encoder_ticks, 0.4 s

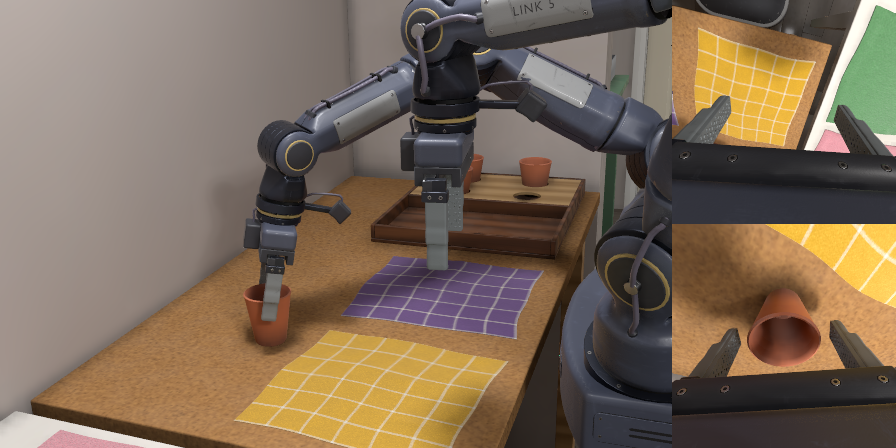R joints -19 68 22 60 -44 60 21, 591 93 68, 17 10 -98, -49 87 0, 95. L joints -23 -14 -13 120 -23 79 23, 280 256 245, 0 -1 -100, -12 99 -1, 110. Torso joints 482. Base. Camera 59 1080 550, 37 -87 -32, -93 -38 -5
1833,2817,2297,2725,1545,2736,2284,95,1782,1890,1903,3411,1787,2944,2314,110,482,0,0,2048

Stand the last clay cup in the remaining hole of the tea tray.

1835,2832,2293,2721,1540,2722,2286,95,1782,1890,1903,3412,1787,2943,2314,110,482,0,0,2048
